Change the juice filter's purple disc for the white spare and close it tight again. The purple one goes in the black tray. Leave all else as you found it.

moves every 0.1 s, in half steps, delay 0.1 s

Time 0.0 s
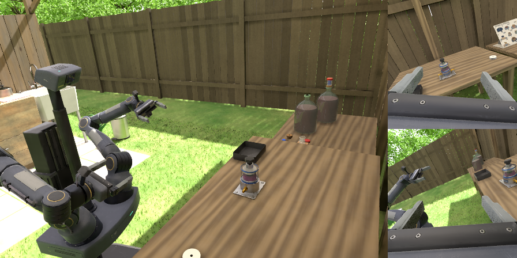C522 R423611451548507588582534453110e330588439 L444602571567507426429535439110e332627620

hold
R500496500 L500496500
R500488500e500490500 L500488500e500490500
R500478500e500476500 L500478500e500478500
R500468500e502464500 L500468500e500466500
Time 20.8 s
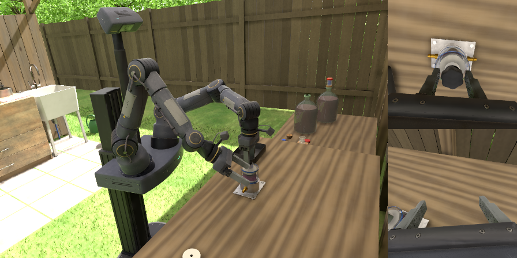C522 R537628455581557485481500402100e449536497 L547642500500600500436500423047e523579575

L498498501500616500500
L498498501500616500500
L498498501500612500500
L499500503500610500500
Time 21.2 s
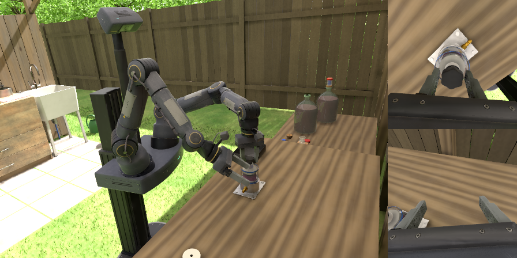C522 R537628455581557485481500402100e449536497 L547642501500600500400500497047e524582576

L498498501500612500500
L498498501500612500500
L498498501500612500500
L498500504500616500500
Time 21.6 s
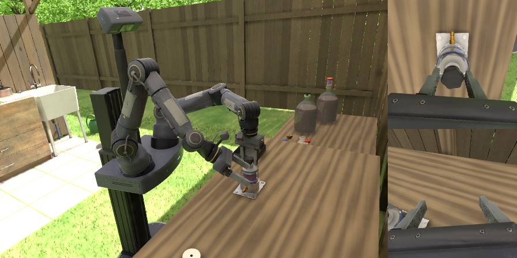C522 R537628455581557485481500402100e449536497 L547642500500600500430500572047e525584576

L497498502500612500500
L498498501500612500500
L498498501500614500500
L499500503500608500500
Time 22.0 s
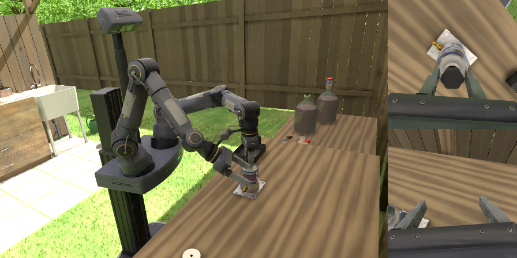C522 R537628455581557485481500402100e449536497 L547642500500600500507500600047e526586576

L498498501500566500500
L499498503500524500500
hold
L497500502500500500481
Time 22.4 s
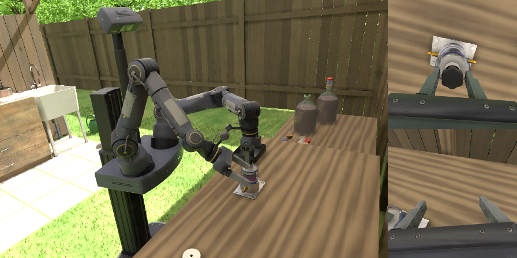C522 R537628455581557485481500402100e449536497 L547642501500600500545500589047e526588576

hold
L498498501
hold
hold
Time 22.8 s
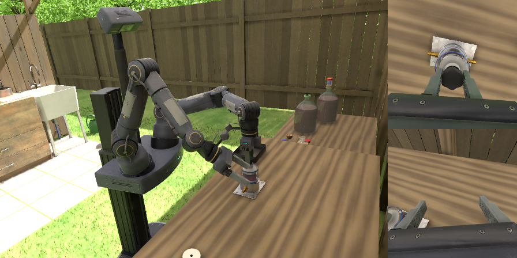C522 R537628455581557485481500402100e449536497 L547642501500600500546500589036e526588576

hold
hold
L498498501500500500490
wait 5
L499498503500452500500
L499498503500406500500
L499498503500390500500
L499498503500388500500e499498498
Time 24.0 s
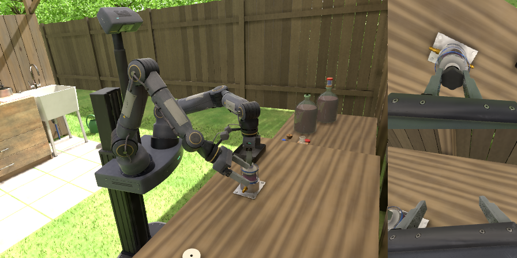C522 R537628455581557485481500402100e449536497 L547642501500600500514500599036e526587576

L499498503500386500500
L499498503500386500500
L499498503500384500500
L499498503500386500500
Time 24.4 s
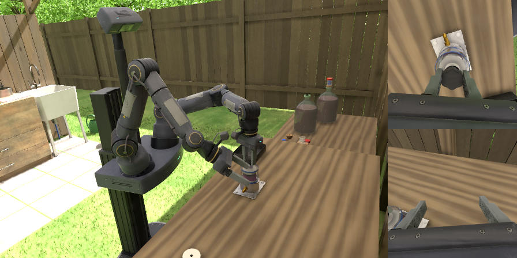C522 R537628455581557485481500402100e449536497 L547642500500600500436500577036e525585576

L499498503500388500500
L498498504500384500500
L498498504500388500500
L498498504501388502500
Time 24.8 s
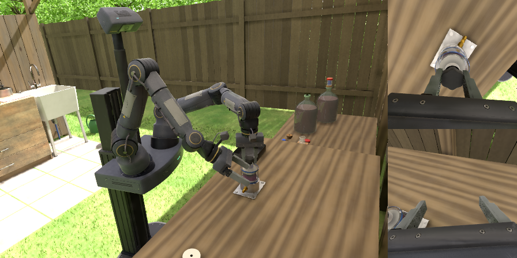C522 R537628455581557485481500402100e449536497 L547642500500600499400500504036e524583576

L498498504501388502500
L498498504501386502500
L498498504500386500500
L498498504500388500500
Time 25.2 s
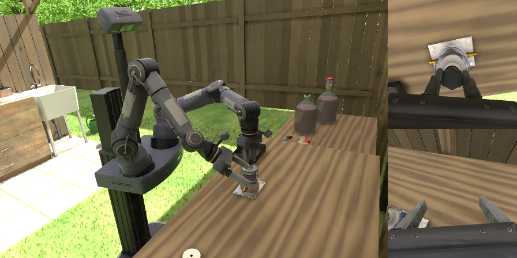C522 R537628455581557485481500402100e449536497 L547642500500600500430500428036e523580575

L497498502500386500500
L497498502500386500500
L497498502500388500500
L497498502500388500500
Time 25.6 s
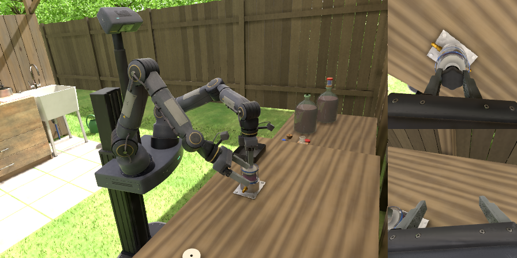C522 R537628455581557485481500402100e449536497 L547642500500600500507500400036e521577575

L497498502500386500500
L497498502500384500500
L497498502500386500500
L497498502500396500511
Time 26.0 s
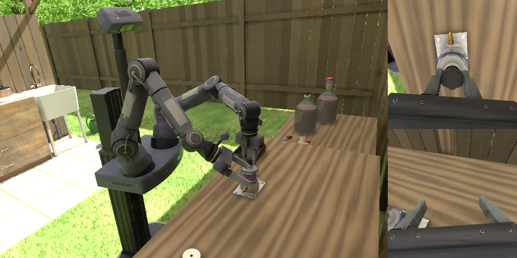C522 R537628455581557485481500402100e449536497 L547642501500600500579500439036e520574574

L498498501500434500500
hold
hold
L498498501500500500500
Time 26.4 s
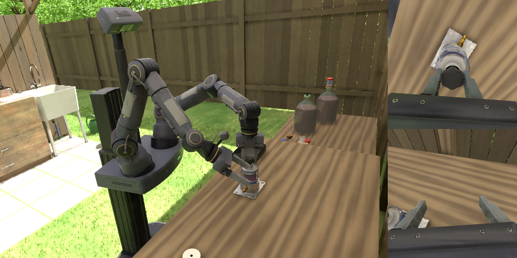C522 R537628455581557485481500402100e449536497 L547642501500600500599500484046e518573573

hold
hold
hold
L499498503500546500500
L499498503500592500500
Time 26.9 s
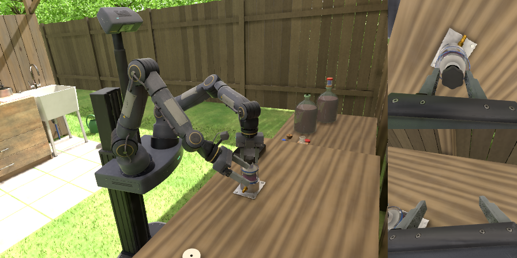C522 R537628455581557485481500402100e449536497 L547642500500600500599500484047e518573573

L499500503500614500500
L497500502500614500500
L497500502498612501500
L498498501498612501500
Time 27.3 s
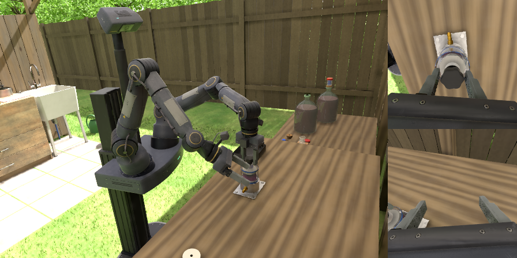C522 R537628455581557485481500402100e449536497 L547642501500600501569500427047e520575574

L499498503499614498500
L499498503499614498500
L498498501500614500500
L498498501500614500500
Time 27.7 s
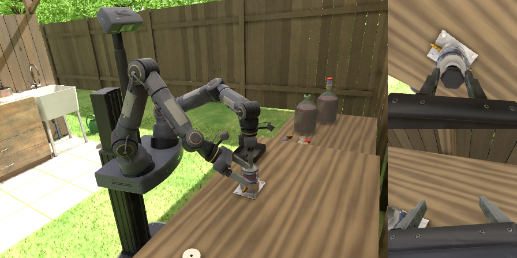C522 R537628455581557485481500402100e449536497 L547642501500600500483500402047e522578575

L497500502500614500500
L498498504500614500500
L498498501500614500500
L498498501500614500500
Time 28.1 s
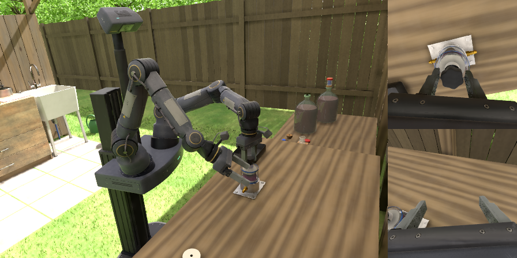C522 R537628455581557485481500402100e449536497 L547642501500600500415500447047e523581575

L498500501500614500500
L499500503498612501500
L499498503498614501500
L498498501500612500500
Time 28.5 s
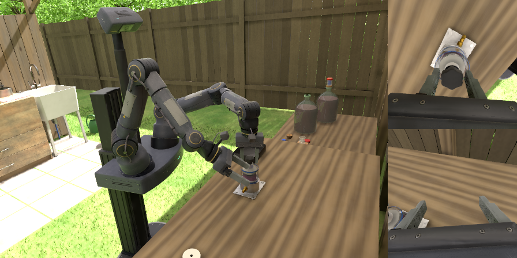C522 R537628455581557485481500402100e449536497 L547642501500600500404500528047e525583576

L498498501500614500500
L497498502500612500500
L499498503500614500500
L498498501500614500500
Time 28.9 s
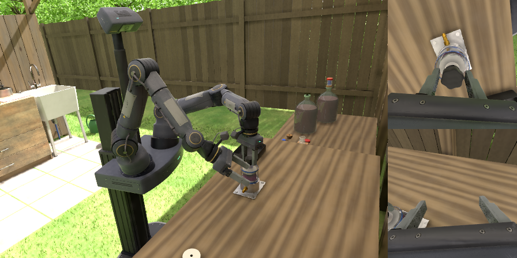C522 R537628455581557485481500402100e449536497 L547642501500600500456500590047e525586576

L498500501500612500500
L497500502500606500500
L497498502500568500500
L499498503500526500500
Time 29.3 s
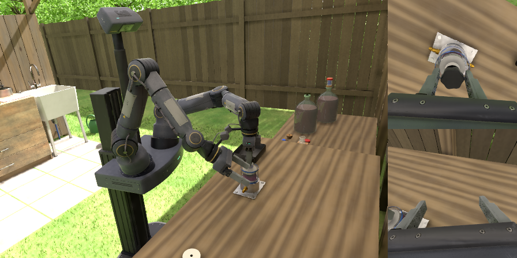C522 R537628455581557485481500402100e449536497 L547642500500600500535500594047e526587576

hold
L498500501500500500481
hold
L498498501
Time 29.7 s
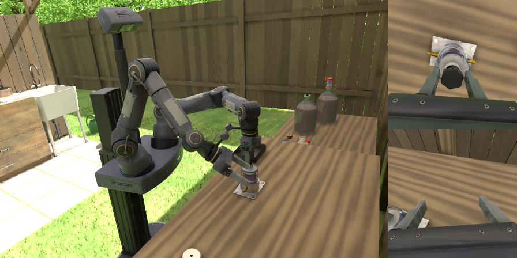C522 R537628455581557485481500402100e449536497 L547642501500600501546500589047e526588576

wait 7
L498496501
hold
hold
L498496501499452498500
L498496501499406498500
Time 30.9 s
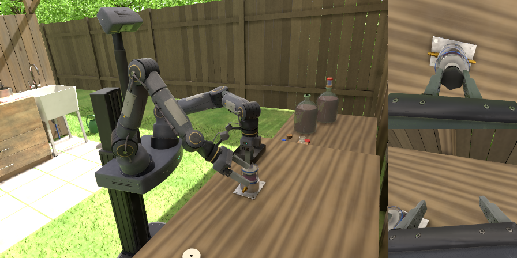C522 R537628455581557485481500402100e449536497 L547642501500600501546500589036e526588576

L498496501500390500500e498498497
L498496501500388500500
L498496501499386498500
L498496501500386500500
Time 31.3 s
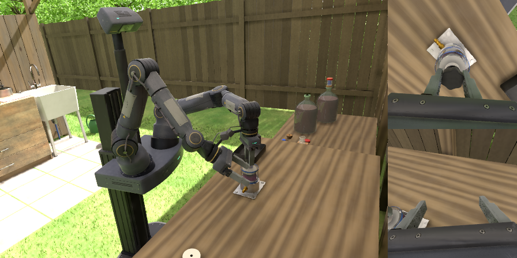C522 R537628455581557485481500402100e449536497 L547642500500600500473500596036e526587576

L498496501500386500500
L498496501499384498500
L498496501500386500500
L498496501500388500500
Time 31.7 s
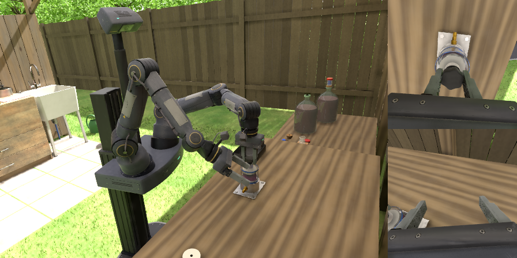C522 R537628455581557485481500402100e449536497 L547642500500600500410500544036e525584576

L498496501500384500500
L497496502500384500500
L497496502500386500500
L497496502500388500500
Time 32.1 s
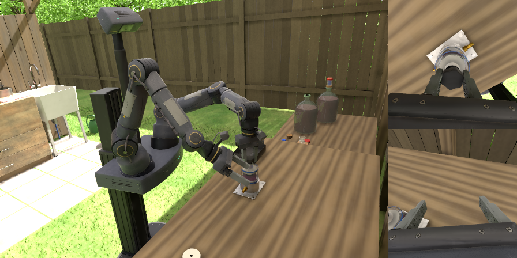C522 R537628455581557485481500402100e449536497 L547642500500600500407500462036e524582576

L497496502500386500500
L497496502500388500500
L497496502500388500500
L497496502500386500500
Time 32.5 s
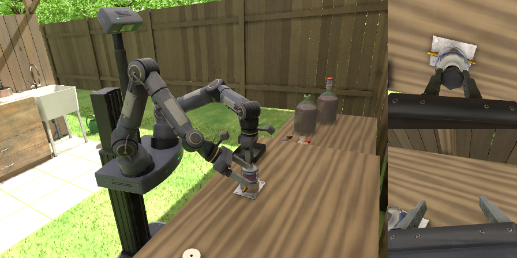C522 R537628455581557485481500402100e449536497 L547642500500600500465500406036e522579575

L497496502500386500500
L496496501500388500500
L496496501500386500500
L496496501500388500500
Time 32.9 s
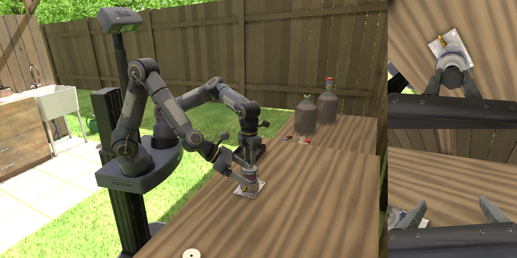C522 R537628455581557485481500402100e449536497 L547642501500600500537500407036e521576574

L496496501500386500500e496496493
L497496499500394500511
L497496499498434501500
L497496499498476501500
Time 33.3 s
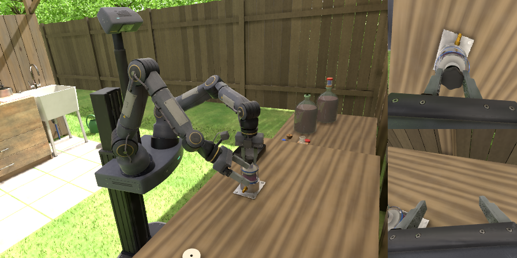C522 R537628455581557485481500402100e449536497 L547642501500600500597500474036e519574573

hold
hold
hold
hold
hold
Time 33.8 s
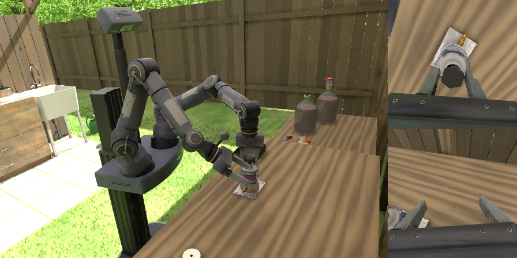C522 R537628455581557485481500402100e449536497 L547642500500600500599500484047e519573573

L499500503
hold
hold
L498498504
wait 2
L498498501500546500500
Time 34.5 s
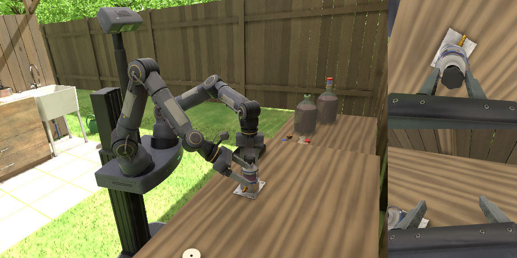C522 R537628455581557485481500402100e449536497 L547642501500600500599500484047e519573574

L498498501500594500500
L499500503500614500500
L499500503500612500500
L498500501499612498500
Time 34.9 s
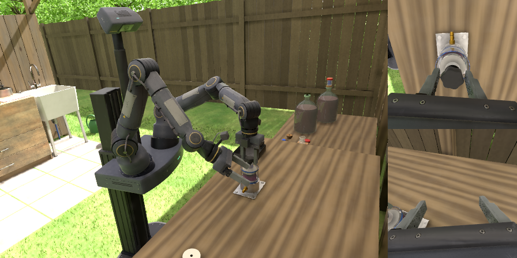C522 R537628455581557485481500402100e449536497 L547642501500600500569500428047e520575574

L498498501499614498500
L497498502500616500500
L497498502500612500500
L498498501500612500500
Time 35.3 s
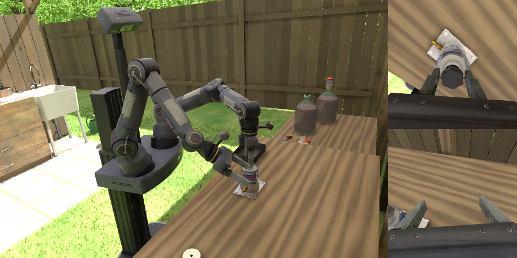C522 R537628455581557485481500402100e449536497 L547642500500600500493500400047e522578575

L499498503500614500500
L499500503500612500500
L498500501500614500500
L498498501500614500500
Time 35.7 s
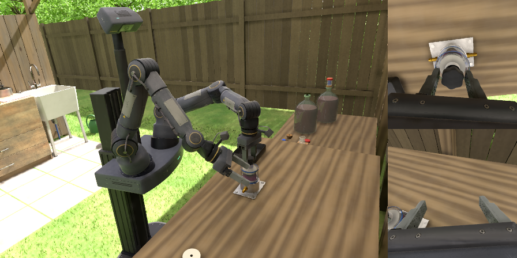C522 R537628455581557485481500402100e449536497 L547642501500600500422500438047e523581575

L498498501500616500500
L498498501498614501500
L498498501498614501500
L498498504500612500500
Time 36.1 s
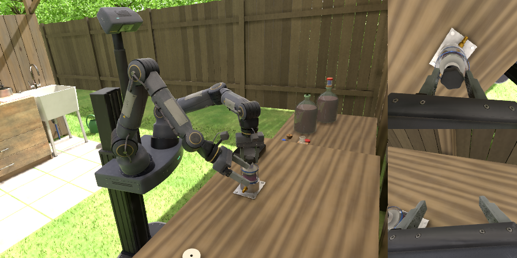C522 R537628455581557485481500402100e449536497 L547642500500600500400500507047e524583575

L498500504499614498500
L498500501500614500500
L498498501500614500500
L497498499500614500500
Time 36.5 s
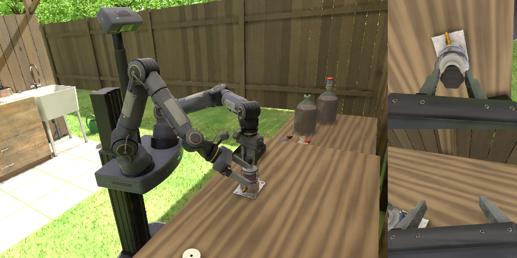C522 R537628455581557485481500402100e449536497 L547642501500600500447500585047e525586576

L499498503500612500500
L499498503500612500500
L498498504500606500500
L497500502500566500500
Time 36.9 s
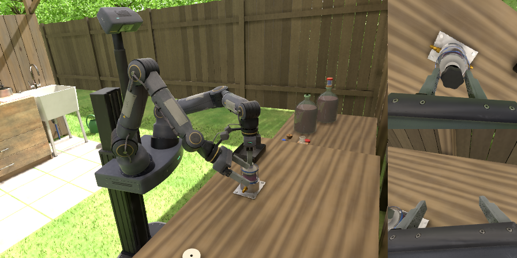C522 R537628455581557485481500402100e449536497 L547642500500600500526500597047e526587576

L498500501500526500500
L498498501500504500500
L498498501500500500481
hold
hold
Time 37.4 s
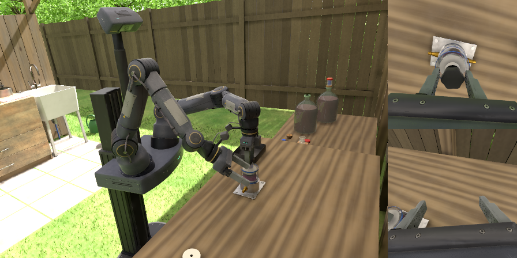C522 R537628455581557485481500402100e449536497 L547642500500600500546500589047e526588576

hold
hold
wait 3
L498498501500500500490
L498498501500492500500
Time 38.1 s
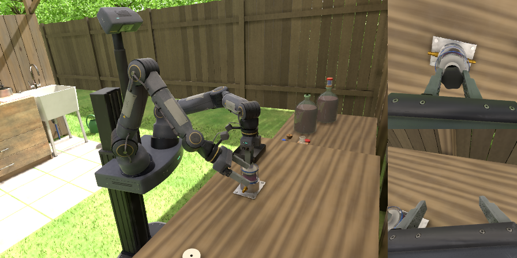C522 R537628455581557485481500402100e449536497 L547642501500600500545500589036e526588576

L498498501500454500500
L498498501500412500500
L498498501499390498500
L498498501499388498500
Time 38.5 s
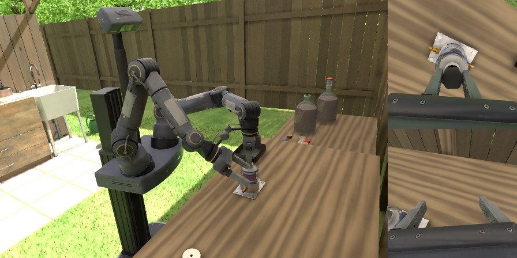C522 R537628455581557485481500402100e449536497 L547642500500600500514500599036e526587576

L498498501500386500500
L498498501500386500500
L498498501500388500500
L498498501500386500500
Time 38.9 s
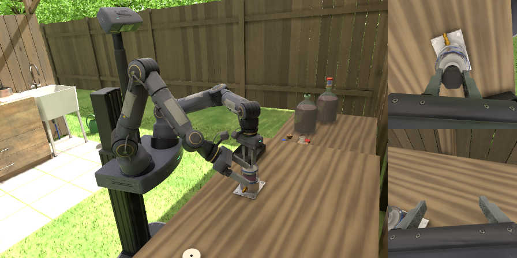C522 R537628455581557485481500402100e449536497 L547642500500600500436500577036e525585576

L498498501500386500500e499500498
L498498501500384500500
L497498502500386500500
L497498502500386500500
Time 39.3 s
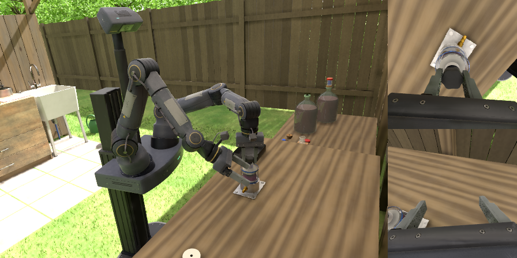C522 R537628455581557485481500402100e449536497 L547642500500600500400500504036e525584576

L497498502500386500500
L497498502500388500500
L497498502500386500500
L497498502500388500500
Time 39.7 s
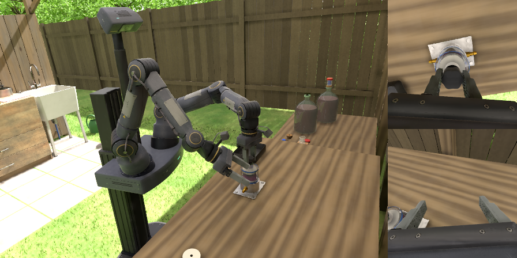C522 R537628455581557485481500402100e449536497 L547642500500600500423500436036e524581576

L497498502500384500500
L497498502500386500500
L497498502500386500500
L497498502500388500500
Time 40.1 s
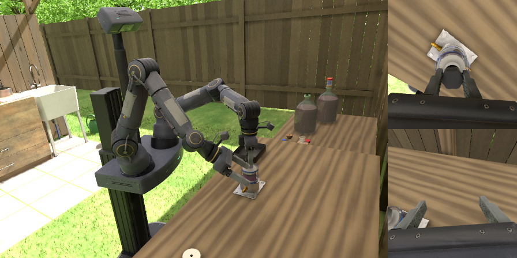C522 R537628455581557485481500402100e449536497 L547642500500600500507500400036e522578575

L497498502500386500500
L497498502500388500500
L497498502500388500500
L498498501500394500511
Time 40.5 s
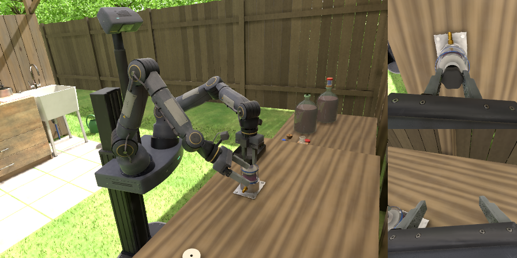C522 R537628455581557485481500402100e449536497 L547642501500600500578500438036e520575574

L498498501500432500500
L498498501500476500500
hold
hold
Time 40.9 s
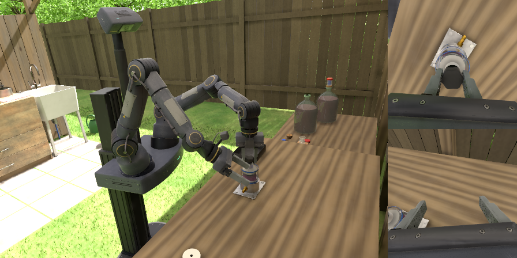C522 R537628455581557485481500402100e449536497 L547642501500600500599500484038e519573573

hold
hold
hold
L499498503500546500500
L497498502500592500500
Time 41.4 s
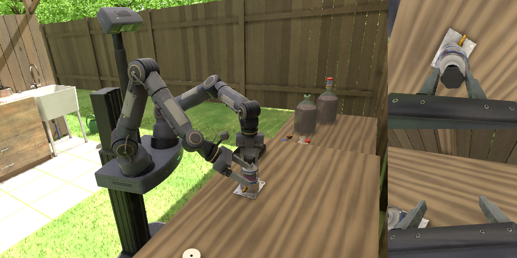C522 R537628455581557485481500402100e449536497 L547641500500600500598500481047e519573573

L497498502500614500500
L499500503500614500500
L499500503500612500500
L498498501500612500500
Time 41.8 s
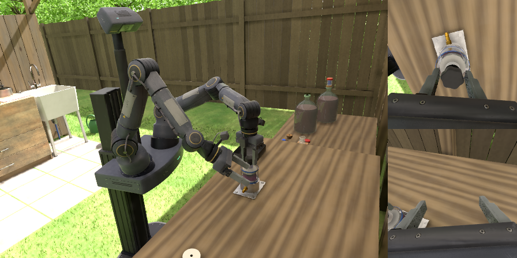C522 R537628455581557485481500402100e449536497 L547642500500600500553500415047e521576574

L498498501498614501500
L499498503498614501500
L499500503500612500500
L497500502500612500500
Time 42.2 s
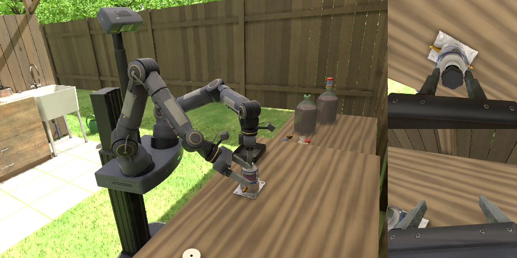C522 R537628455581557485481500402100e449536497 L547641501500600500472500404047e522579575

L498498501499614498500
L498498501499614498500
L498498501500612500500
L497498502500614500500
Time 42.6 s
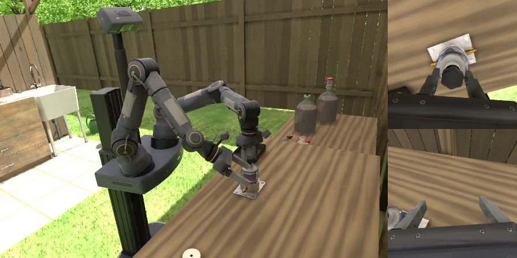C522 R537628455581557485481500402100e449536497 L547641500500600500411500455047e524581576

L499498503500616500500
L499498503500612500500
L498500501500612500500
L498500501500612500500
